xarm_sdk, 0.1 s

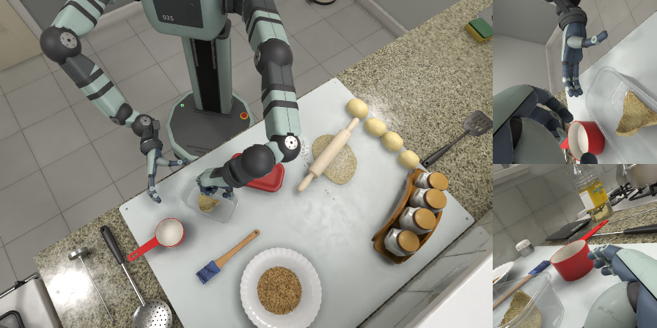R 608 89 947, 31 93 -20, 95 -32 0, 81, tips 12 -30 90, 18 109 90, 3 110 92, -11 109 89. L 650 222 1037, 36 0 -93, 18 98 7, 25, tips 13 -14 90, 13 -65 91, 5 -36 62, -9 -34 55. Camera 862 316 1781, -38 -4 -92, -17 98 3
right.set_servo_cartesian([607.6, 89.3, 947.1, -179.6, -78.4, 70.8])
right.set_gripper_position(850)
right.move_thumb(12.2, -30.0, 90.3)
right.move_index(17.7, 109.3, 90.2)
right.move_middle(3.1, 109.6, 91.7)
right.move_ring(-10.8, 109.1, 89.1)
left.set_servo_cartesian([649.8, 221.6, 1036.8, 175.5, 20.8, 168.0])
left.set_gripper_position(259)
left.move_thumb(13.4, -13.7, 90.4)
left.move_index(13.2, -65.4, 91.4)
left.move_middle(4.9, -36.2, 62.4)
left.move_ring(-8.7, -33.6, 55.4)

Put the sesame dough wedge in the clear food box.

right.set_servo_cartesian([595.0, 70.6, 964.8, -180.3, -72.0, 71.5])
right.move_thumb(13.2, -31.2, 88.8)
right.move_index(17.6, 109.8, 89.7)
right.move_middle(3.1, 111.2, 90.4)
right.move_ring(-10.7, 111.3, 87.7)
left.set_servo_cartesian([642.0, 241.6, 1066.6, 173.9, 22.9, 167.9])
left.set_gripper_position(264)
left.move_thumb(12.7, -13.7, 90.4)
left.move_index(13.3, -65.4, 91.4)
left.move_middle(4.9, -36.2, 62.5)
left.move_ring(-8.7, -33.6, 55.5)
